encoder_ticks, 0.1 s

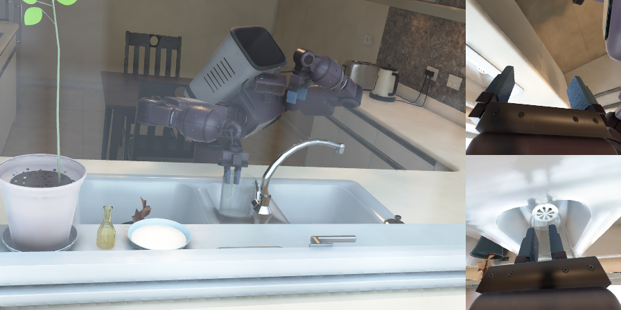R joints -41 72 85 124 83 -81 56, 472 -605 198, 22 -25 -94, 70 71 -2, 22. L joints 147 28 -45 110 -61 115 -55, 451 -81 411, 0 0 -100, 0 100 0, 94. Torso joints 55. Camera 1223 -2114 919, -42 84 -35, 86 49 14
1578,2863,3011,3461,2990,1122,2687,22,3719,2368,1541,3300,1356,3359,1426,94,55

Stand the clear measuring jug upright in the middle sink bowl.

1582,2861,2971,3468,2964,1151,2696,0,3718,2368,1541,3300,1357,3359,1426,94,55
